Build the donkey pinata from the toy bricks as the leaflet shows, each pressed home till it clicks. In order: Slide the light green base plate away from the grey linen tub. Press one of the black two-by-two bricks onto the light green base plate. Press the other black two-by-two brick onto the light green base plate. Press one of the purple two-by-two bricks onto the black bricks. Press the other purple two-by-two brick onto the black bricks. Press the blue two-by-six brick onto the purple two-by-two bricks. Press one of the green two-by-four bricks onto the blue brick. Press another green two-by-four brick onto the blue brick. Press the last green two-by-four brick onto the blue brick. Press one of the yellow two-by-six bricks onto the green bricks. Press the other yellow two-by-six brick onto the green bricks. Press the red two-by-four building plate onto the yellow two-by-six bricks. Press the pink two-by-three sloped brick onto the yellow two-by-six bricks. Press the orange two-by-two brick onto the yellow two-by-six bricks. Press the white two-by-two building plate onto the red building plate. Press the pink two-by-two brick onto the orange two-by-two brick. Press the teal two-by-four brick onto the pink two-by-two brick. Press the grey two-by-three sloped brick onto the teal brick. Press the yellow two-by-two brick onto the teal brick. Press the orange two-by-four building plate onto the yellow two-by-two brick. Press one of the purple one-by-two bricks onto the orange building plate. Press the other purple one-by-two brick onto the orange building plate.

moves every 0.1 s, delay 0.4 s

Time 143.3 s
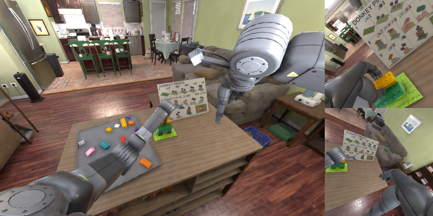C536 R546559330500600500542500591096t515488623i521606624m504606625r487607622l472604602e602524266 L501639404500600501529501404025t515474624i524434625m504434624r490457556l478458551e462610318

hold
hold
L500504498
L500507498
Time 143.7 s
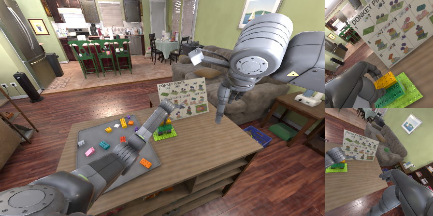C536 R546559330500600500543500591096t515488623i521606624m504606625r487607622l472604602e602524266 L501639403500600500529500404025t515474624i524434625m504435625r490457556l478458551e462610318

L500510498
L500513498
L499515498
L499518498
L499519498
L499520498
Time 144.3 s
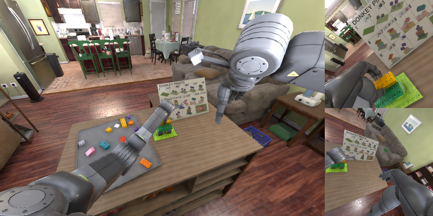C536 R546558330500600500542500591096t515488623i521606624m504606625r487607622l472604602e602524266 L501639404500600501529501404025t515474624i524435625m504435625r490457556l478458551e462611318

L499520498499500499500
L498520497499500497500
L498520497499500496500
L498520497499500496500
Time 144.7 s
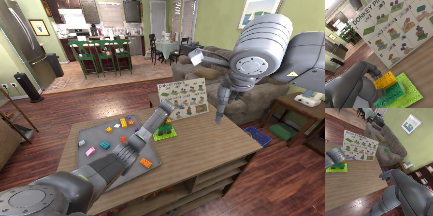C536 R546558330500600500543500591096t515488623i521606624m504606625r487607622l472604602e602524267 L501639405501600502529502404025t515475624i524435625m504435624r490457556l478458551e462611319

hold
hold
L500519498497500502500
L500518498497500504500
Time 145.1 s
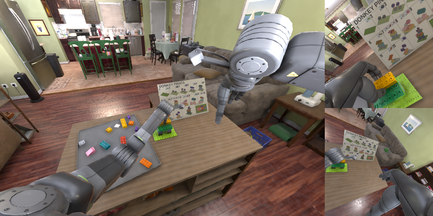C536 R546558330500600500542500591096t515488623i521606624m504606625r487607622l472604602e602524267 L501640404504600504529502404025t515475624i524435625m504435624r490457556l478458551e461612318

L501518498496500506500
L501518498497500506500
L501514498497500504500
L500509498
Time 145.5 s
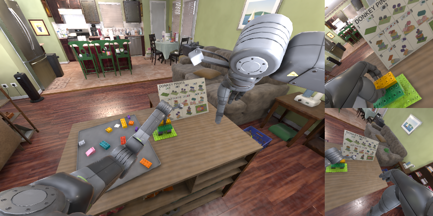C536 R546558330500600500543500591096t515488623i521606624m504606625r487607622l472604602e602524267 L501640404507600504529502404025t515475624i524435625m504435624r490457556l478458551e460613317

L500505498
L500501498
L500500498
hold
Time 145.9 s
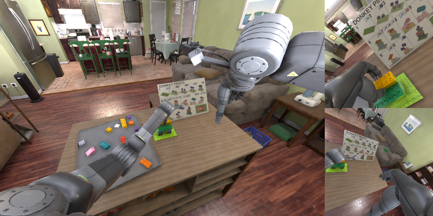C536 R546558330500600500543500591096t515488623i521606624m504606625r487607622l472604602e602524267 L501640404501600503529502404025t515475624i524435625m504435624r490457556l478458551e462611318

hold
L500500498t504465486i498517494m501516493
Lt501487497i499506499m501506498
L500499498t500501500i500499500m499500500
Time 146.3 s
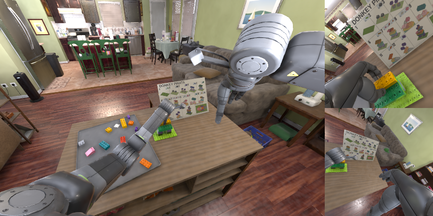C536 R546559330500600500542500591096t515488623i521606624m504606625r487607622l472604602e602524265 L501639403500600501529501404025t515475624i524435625m504435624r490457556l478458551e462611317

Lm499499500
L500498499t500501500i500498500m499498500
L500495499t500501500i500498500m500498500
L500490499t500505499i500494500m500494500r500501501l500501501
L498485499t500510499i500488500m501489500r500500503l500500503
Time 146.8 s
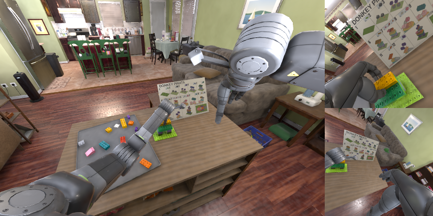C536 R546558330500600500542500591096t515488623i521606624m504606625r487607622l472604602e602523265 L501639403500600501529501404028t515477625i524434625m505434625r490457556l478458551e462611317

L490477502t500513499i500484500m501484500r500501504l500501504
L479472504t500514500i500482500m501482500r500502507l501502506
L464478509500498500500t500515500i500482500m501482500e478493508
L453491511500497500500t500516500i500482500m501482500r500500503l501500502e472496505
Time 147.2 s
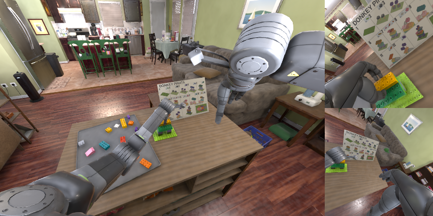C536 R546558330500600500542500591096t515488623i521606624m504606625r487607622l472604602e602523265 L501637403500600500529500404036t515480624i524430625m504430625r490458557l478459552e462610317

L446504513500496500500t500517499i500485499m501483500r500500502l500500502
L446510512500496500500r500500502
L446514512500496500500i500496499
L447513513500496500500l501501501
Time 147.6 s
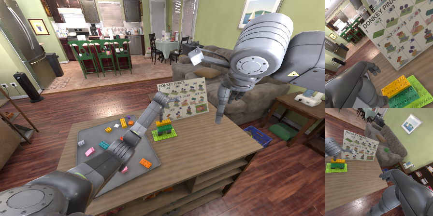C536 R546558330500600500542500591096t515488623i521606624m504606625r487607622l472604602e602523265 L491629405500600501530501405075t515498624i524407625m506408625r490460564l478461558e457608320

L447514512500496500500
L448513512500497500500
L447514512500497500500
L448513512501496500500
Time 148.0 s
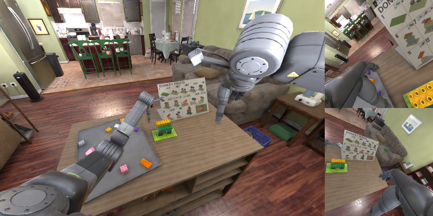C536 R546559330500600500542500591096t515488623i521606624m504606625r487607622l472604602e602524265 L470634411500600500535500406096t515512623i524395624m506394625r490459565l478461559e446609319

L447514512501496501500
L449515512500496501500
L454517511500497500500
L461519509501497500500
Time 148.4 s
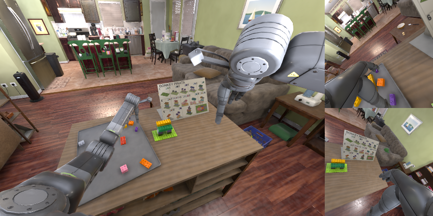C536 R546559330500600500542500591096t515488623i521606624m504606625r487607622l472604602e603524265 L450640416501600500539499408096t515512623i524395624m506394625r490460566l479461560e437608319

L474520505
L486517502
L496509500
hold
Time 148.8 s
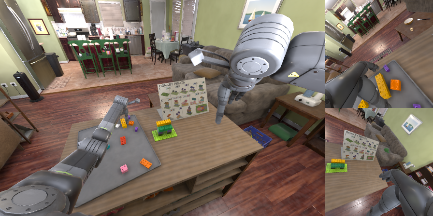C536 R547559330500600500542500591096t515488623i521606624m504606625r487607622l472604602e603524265 L431646421500600500544499410096t515512623i524395624m506394625r490460566l479461560e432604320

hold
hold
hold
L500501497
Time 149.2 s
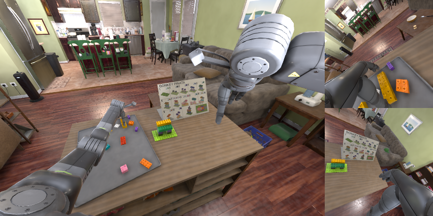C536 R547559330500600500542500591096t515488623i521606624m504606625r487607622l472604602e603524265 L425653422500600500545500411096t515512623i524395624m506394625r490460566l479461560e431603320

L500503496499501500500
L500506497
L500507498
L501509498
L501508498
L501505498
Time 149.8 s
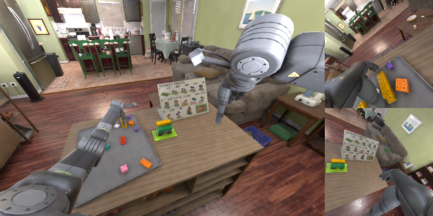C536 R547559330500600500543500591096t515488623i521606624m504606625r487607622l472604602e603524265 L425654421500600500544500410096t515512623i524395624m506394625r490460566l479461560e431603320

hold
hold
hold
hold
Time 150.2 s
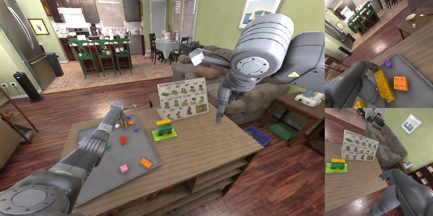C536 R547559330500600500542500591096t515488623i521606624m504606625r487607622l472604602e603524265 L425657421500600499544499410096t515512623i524395624m506394625r490460566l479461560e432604320

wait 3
Lt500496501i499509501m500505500
L500499499
Lt500495501m500505500
Lt500498501i500500501m500505500
Lm500505500
Lm500505500
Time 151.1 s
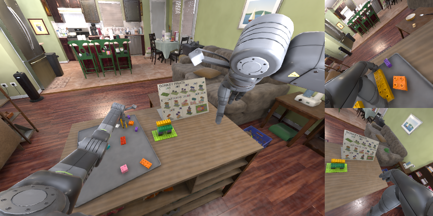C536 R547559330500600500542500591096t515488623i521606624m504606625r487607622l472604602e603524265 L425658421500600499544499410096t515510624i524400625m506396625r490460566l479461560e432604320

Lt500494501i500502500m500501500
L501497498t500486503i500505501m500504501r500500498l500499498
L501490498t500479503i500508501m500507500r500500497l501500497
L502481498t500480503i500510501m500510500
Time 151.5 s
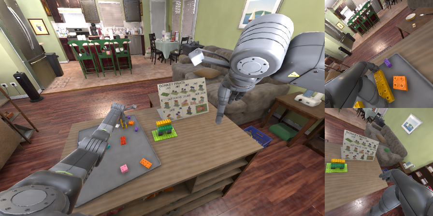C536 R547559330500600500542500591096t515488623i521606624m504606625r487607622l472604602e603524265 L425658421500600499544499410094t515510624i524400626m506401625r490460566l479461560e432604320

L508469496501503500500r500500497l501499497
L515463493500508500500r500500497l501500497
L521466490500514500500e487502494
L525473490500518500500r500500497l500500498
